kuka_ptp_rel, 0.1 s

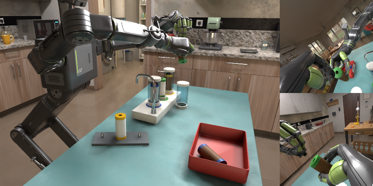R joints 121 25 -116 90 82 -13 94, 586 71 268, 5 80 -60, 97 9 21, 32, tips 15 21 125, 24 67 126, 6 68 125, -10 43 56, -22 42 51. L joints 93 46 -61 75 131 -58 -41, 570 139 333, 23 -60 -77, -29 71 -64, 6, tips 16 -34 124, 24 -55 126, 6 -53 125, -10 -43 56, -22 -42 51. Torso joints 341. Base. Camera 684 -932 432, -27 90 -35, 96 29 1

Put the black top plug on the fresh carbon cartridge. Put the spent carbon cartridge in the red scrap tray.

R: PTP_REL {A1 0.77, A2 3.50, A3 0.88, A4 2.08, A5 7.48, A6 -2.40, A7 -9.42}
R: GRIP(16.8)
L: PTP_REL {A1 0.98, A2 -0.25, A3 -1.17, A4 1.20, A5 -1.67, A6 -0.16, A7 1.86}
L: GRIP(0.0)
